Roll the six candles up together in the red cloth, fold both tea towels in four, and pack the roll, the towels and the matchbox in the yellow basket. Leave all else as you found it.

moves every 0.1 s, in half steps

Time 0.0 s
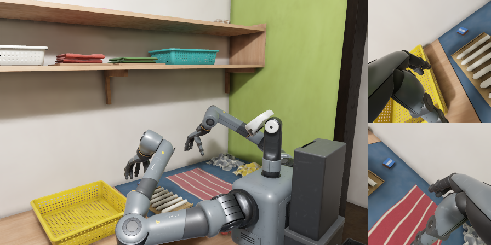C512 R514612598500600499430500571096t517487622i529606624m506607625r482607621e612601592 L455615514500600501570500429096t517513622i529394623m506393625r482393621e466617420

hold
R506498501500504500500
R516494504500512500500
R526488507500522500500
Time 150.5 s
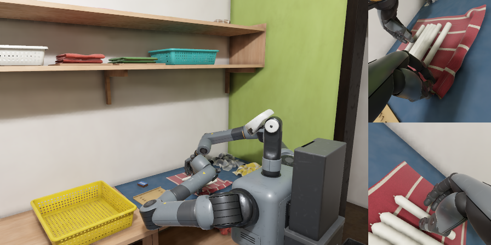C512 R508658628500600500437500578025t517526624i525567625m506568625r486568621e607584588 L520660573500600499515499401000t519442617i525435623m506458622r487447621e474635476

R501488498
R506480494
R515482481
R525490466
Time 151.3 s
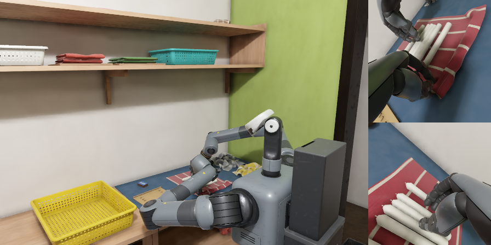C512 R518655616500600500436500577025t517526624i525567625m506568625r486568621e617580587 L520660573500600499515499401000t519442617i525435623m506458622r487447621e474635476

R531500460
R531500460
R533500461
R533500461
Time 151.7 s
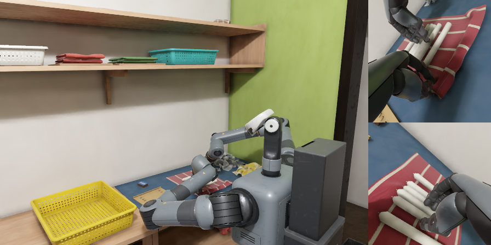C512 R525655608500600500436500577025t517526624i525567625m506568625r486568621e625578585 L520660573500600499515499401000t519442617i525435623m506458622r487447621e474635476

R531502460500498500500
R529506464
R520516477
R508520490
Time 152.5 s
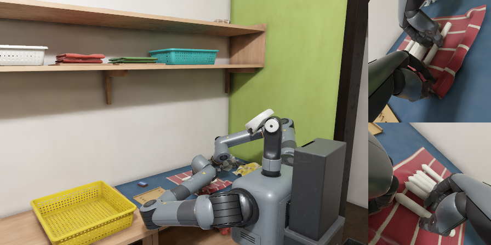C512 R530659601500600500436500576025t517526624i525567625m506568625r486568621e630578584 L520660573500600499515499401000t519442617i525435623m506458622r487447621e474635476

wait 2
R500500500
R500502500
R500506500
R500508500
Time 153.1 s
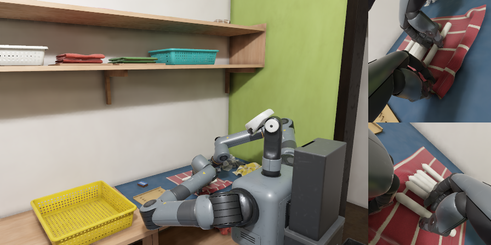C512 R530659601500600500436500576025t517526624i525567625m506568625r486568621e630579584 L520660573500600499515499401000t519442617i525435623m506458622r487447621e474635476

R500510500
R501508498
R501508498
R501508498
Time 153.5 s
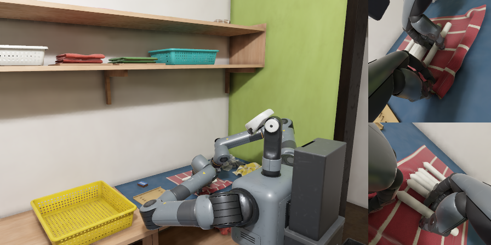C512 R530661601500600500436500576025t517526624i525567625m506567625r486568621e629579584 L520660573500600499515499401000t519442617i525435623m506458622r487447621e474635476

R501506498
R501506498
hold
hold
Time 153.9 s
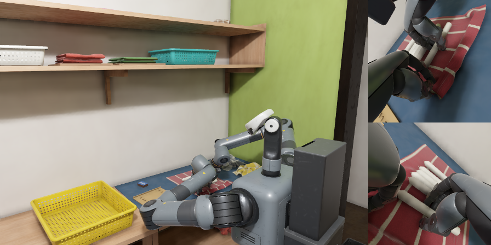C512 R530662601500600500436500577025t517526624i525567625m506567625r486568621e629579584 L520660573500600499515499401000t519442617i525435623m506458622r487447621e474635476

hold
hold
Rt500507500i500495500m500496500r500495500
R497502501t500508500i499494500m500495500r501494500
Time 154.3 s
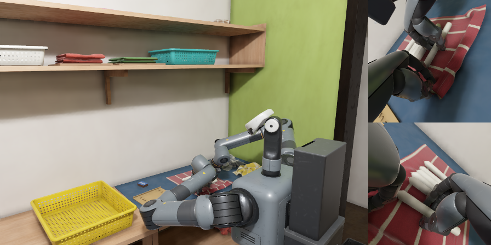C512 R530662601500600500436500576023t517527624i525566625m506567625r486567621e629579584 L520660573500600499515499401000t519442617i525435623m506458622r487447621e474635476

R496502503t500507500i499494500m500495500r501494500
Rt500502500i499494500m500495500r501494500
R498502504t500502499i500498500m500495500r501494499
Rt500505499i500497499m500499500r500498499
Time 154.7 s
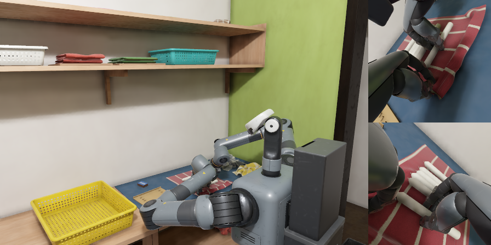C512 R530662601500600500436500576015t517528625i525560625m506560625r486559621e628579585 L520660573500600499515499401000t519442617i525435623m506458622r487447621e474635476

Rt501511497i500495498m500499499r500498499
Rt501515497i499493498m500498499
Rt501515496
Rm500498499
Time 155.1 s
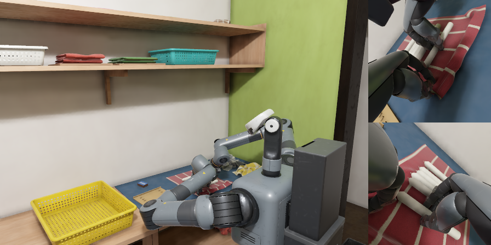C512 R530662601500600500436500576013t516530624i525560625m506560625r486559621e628579585 L520660573500600499515499401000t519442617i525435623m506458622r487447621e474635476

hold
hold
hold
R500496500
R500490500e500492496
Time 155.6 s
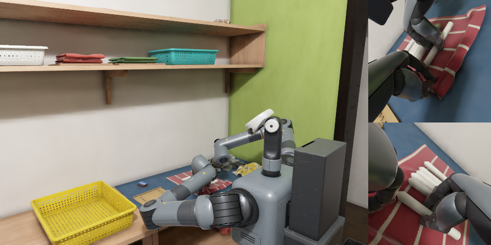C512 R530662601500600500436500576013t517531624i525560625m506561625r486559621e629579585 L520660573500600499515499401000t519442617i525435623m506458622r487447621e474635476

R497482501498500499500
R496476503
R494476506498500499500
R490478510497500496500
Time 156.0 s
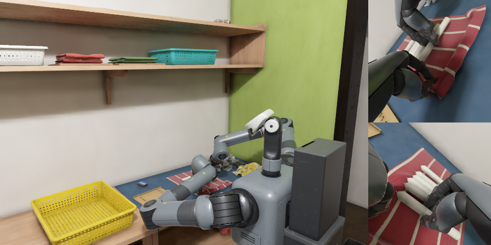C512 R529657602501600499436502576013t517531624i525560625m506561625r486559621e629578584 L520660573500600499515499401000t519442617i525435623m506458622r487447621e474635476

R486482513497500496500
R484488516496500498500
R485494519496498498500
R485498519
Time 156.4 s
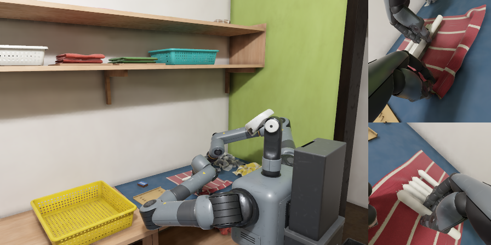C512 R526655606503600496435505576013t517531624i525560625m506561625r486559621e626578584 L520660573500600499515499401000t519442617i525435623m506458622r487447621e474635476

R484500521498498499500
R482500520
R483502518498498499500
R486502517
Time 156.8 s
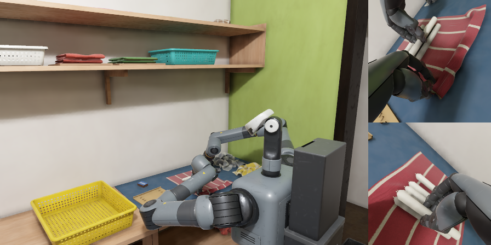C512 R522655610504600495434507575013t517531624i525560625m506561625r486559621e622579586 L520660573500600499515499401000t519442617i525435623m506458622r487447621e474635476

R491504513
R496508507500500500500
hold
R500502500
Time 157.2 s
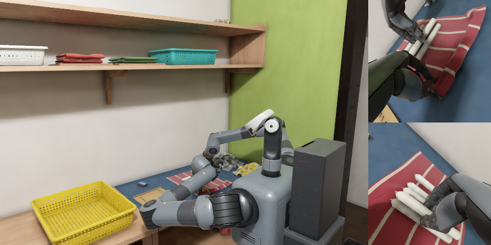C512 R521657612504600495434507575013t517531624i525560625m506561625r486559621e620580586 L520660573500600499515499401000t519442617i525435623m506458622r487447621e474635476

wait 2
R500500500
hold
R500502500
R500504500499498497500
R500504500
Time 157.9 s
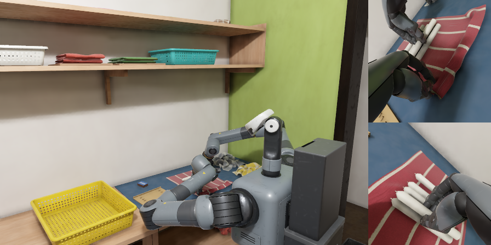C512 R521657612505600494434508574013t517531624i525560625m506561625r486559621e620580586 L520660573500600499515499401000t519442617i525435623m506458622r487447621e474635476

R500502500500500500500
hold
R501500498
hold
hold
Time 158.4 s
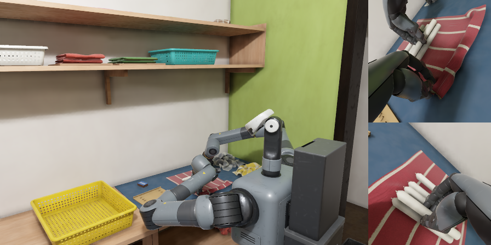C512 R521658612505600495434507574013t517531624i525560625m506561625r486559621e619580586 L520660573500600499515499401000t519442617i525435623m506458622r487447621e474635476

Rt500499500i500502500m500502500r500502500
Rt500499500
Rt500501500i500502500m500502500r500502500
Rt500501500i500502500m500502500r500502500
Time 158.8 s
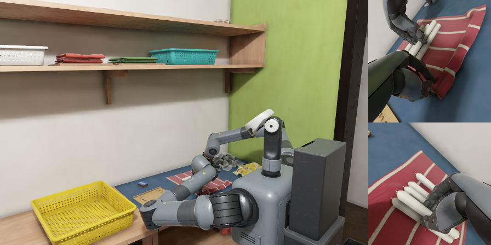C512 R521658612505600495434507575017t517530624i525563626m506563625r486562621e619580586 L520660573500600499515499401000t519442617i525435623m506458622r487447621e474635476

R500500500i500502500m500502500r500502500
Ri500502500m500502500r500502500
Ri500502500m500502500r500502500
Ri500502500m500503500r500502500
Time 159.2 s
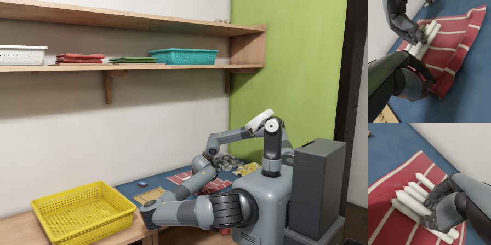C512 R521658612505600495434507575019t517530624i525565626m506565625r486564621e619580586 L520660573500600499515499401000t519442617i525435623m506458622r487447621e474635476

Ri500502500r500502500
Ri500502500r500502500
Ri500502500r500502500
Ri500502500r500502500
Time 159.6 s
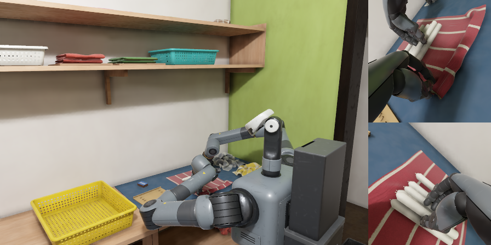C512 R521658612505600495434507575021t517530624i525568626m506568625r486567621e619580586 L520660573500600499515499401000t519442617i525435623m506458622r487447621e474635476

Rr500502500
hold
R500498500
R500496500
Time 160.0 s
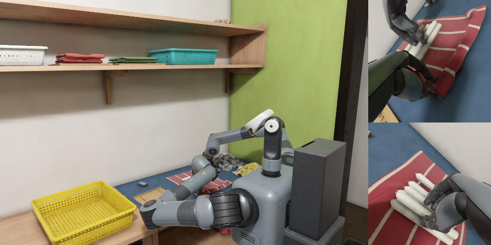C512 R521657612505600495434507574022t517530624i525569626m506568625r486568621e619580586 L520660573500600499515499401000t519442617i525435623m506458622r487447621e474635476

R500494500
R500492500
R500490500
R501488498
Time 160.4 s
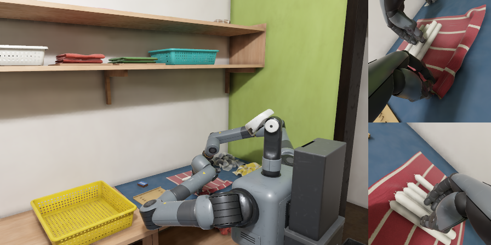C512 R521656612505600495434507575021t517530624i525569626m506568625r486568621e620580586 L520660573500600499515499401000t519442617i525435623m506458622r487447621e474635476

R501488498
R500492500
R500496500
hold
hold
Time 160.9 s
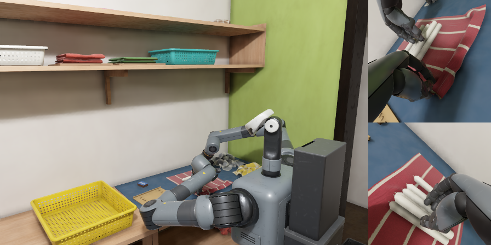C512 R521654612505600495434507574021t517530624i525569626m506568625r486568621e620579586 L520660573500600499515499401000t519442617i525435623m506458622r487447621e474635476

R499490502t500495499i500499499m500501500
R497482505t500494499i500500499r500501500e497490496
R487484516502502501500
R478492527504502502500
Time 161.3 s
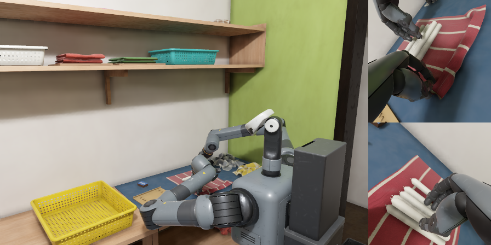C512 R520651613504600495434507575027t517525624i525569625m506569625r485569621e619578586 L520660573500600499515499401000t519442617i525435623m506458622r487447621e474635476

R475498534504502502500
R474500536503504504500
R474500536504504505500
R474500536
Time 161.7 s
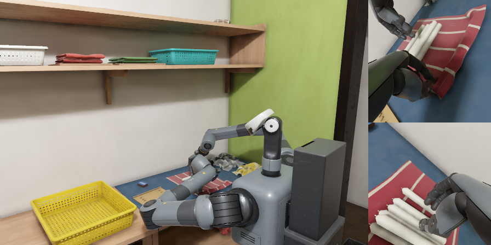C512 R515651620503600497436504576028t516524623i526569625m506569625r485569621e614580587 L520660573500600499515499401000t519442617i525435623m506458622r487447621e474635476

R475502534504502502500
R475506532505502503500
R482518524
R491530513501502503500
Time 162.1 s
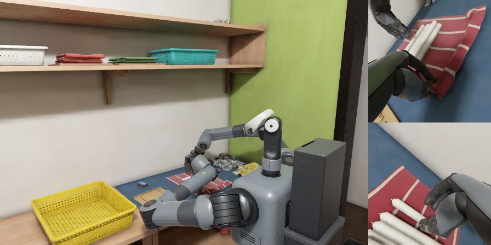C512 R509653628501600500437501577028t516524623i526569625m506569625r485569621e608582588 L520660573500600499515499401000t519442617i525435623m506458622r487447621e474635476

R497532505
R499524502
R500512500
hold
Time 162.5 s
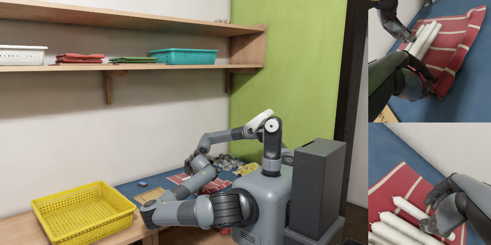C512 R508658629500600500437500578028t516524623i526569625m506569625r485569621e606584588 L520660573500600499515499401000t519442617i525435623m506458622r487447621e474635476

R501500498
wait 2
R500500500
R500502500
R500504500
R500506500
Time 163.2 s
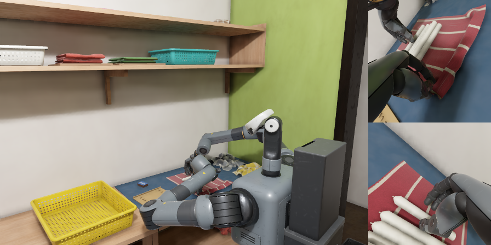C512 R508659629500600500437500578028t516524623i526569625m506569625r485569621e606584588 L520660573500600499515499401000t519442617i525435623m506458622r487447621e474635476

R499506502
R499506502
R499504502
R498504504
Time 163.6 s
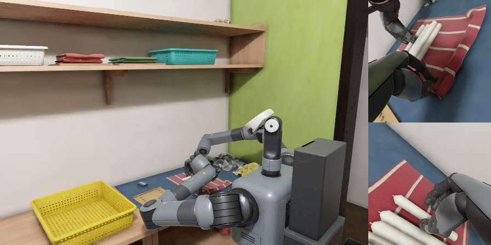C512 R508660629500600500437500578028t516524623i526569625m506569625r485569621e606585589 L520660573500600499515499401000t519442617i525435623m506458622r487447621e474635476

R496504503
R496506503
R499506502
R500506500
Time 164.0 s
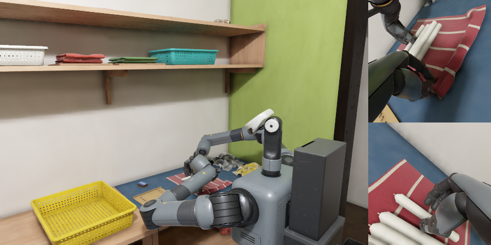C512 R507662630500600500437500578028t516524623i526569625m506569625r485569621e605586589 L520660573500600499515499401000t519442617i525435623m506458622r487447621e474635476

R500504500
hold
R500502500
hold
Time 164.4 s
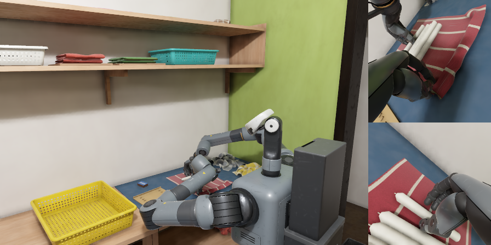C512 R507662630500600500437500578028t516524623i526569625m506569625r485569621e605586589 L520660573500600499515499401000t519442617i525435623m506458622r487447621e474635476

R500500500
hold
Rt500503500i500498500m500497500r500496500
R501500498t500506500i500495500m500494500r501494500
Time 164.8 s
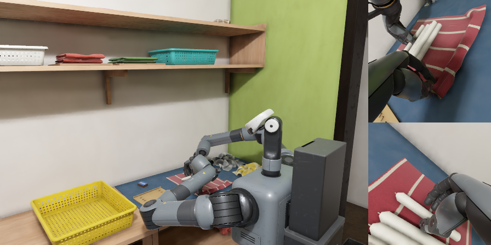C512 R507662630500600500437500578028t516524623i526569625m506569625r485569621e605586589 L520660573500600499515499401000t519442617i525435623m506458622r487447621e474635476

R504500497r501494500
R504500497503502499500t500504500i500495500m500494500r501494500
Rt500504500i500495500m500494500r501494500
R501500498t500499500i500495500m500497500r501494499
